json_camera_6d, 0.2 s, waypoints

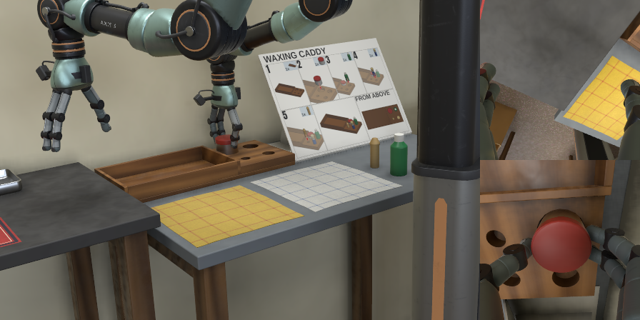R -34 -52 1741, 6 96 28, -53 -21 82, 50, tips 0 -34 145, 12 34 146, -12 33 146. L -309 -51 1289, 6 96 28, 51 -27 82, 126, tips 0 75 145, 12 -74 147, -12 -74 147. Base. Camera 510, -5 -96 -29
{"right": {"position": [-0.034, -0.052, 1.741], "rotation": [-0.846, 0.198, -0.495, -0.530, -0.213, 0.821], "gripper": 0.050, "thumb": [0.000, -0.034, 0.145], "index": [0.012, 0.034, 0.146], "middle": [-0.012, 0.033, 0.146]}, "left": {"position": [-0.309, -0.051, 1.289], "rotation": [-0.858, -0.100, 0.504, 0.511, -0.272, 0.815], "gripper": 0.126, "thumb": [0.000, 0.075, 0.145], "index": [0.012, -0.074, 0.147], "middle": [-0.012, -0.074, 0.147]}, "base": [0.000, 0.000, 0.000]}

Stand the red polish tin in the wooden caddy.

{"right": {"position": [-0.033, -0.042, 1.745], "rotation": [-0.846, 0.198, -0.495, -0.530, -0.214, 0.821], "gripper": 0.036, "thumb": [0.000, -0.006, 0.136], "index": [0.012, 0.011, 0.140], "middle": [-0.012, 0.011, 0.140]}, "left": {"position": [-0.309, -0.051, 1.290], "rotation": [-0.858, -0.101, 0.504, 0.511, -0.272, 0.815], "gripper": 0.126, "thumb": [0.000, 0.075, 0.145], "index": [0.012, -0.074, 0.147], "middle": [-0.012, -0.074, 0.147]}, "base": [0.001, 0.000, 0.000]}
